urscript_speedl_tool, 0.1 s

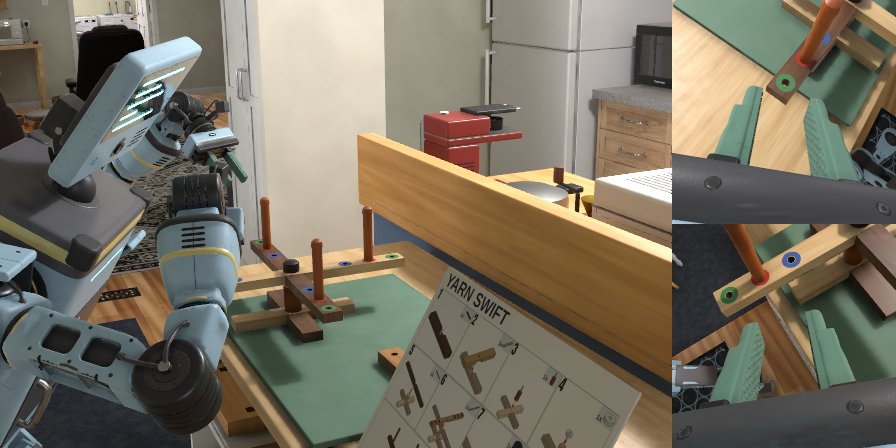R -217 463 1463, -2 63 78, 100 1 1, 33. L -233 446 1917, 55 65 -52, -69 0 -73, 33. Base. Camera 682, -1 28 96, 100 3 0

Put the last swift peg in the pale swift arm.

speedl(in_tool([-0.152, 0.099, -0.222, -0.31, 0.00, 0.20]), a=5) # right
rq_move(179) # right
speedl(in_tool([0.000, 0.000, 0.000, 0.00, 0.00, 0.00]), a=5) # left
rq_move(179) # left
set_base([0.000, 0.000, 0.00])
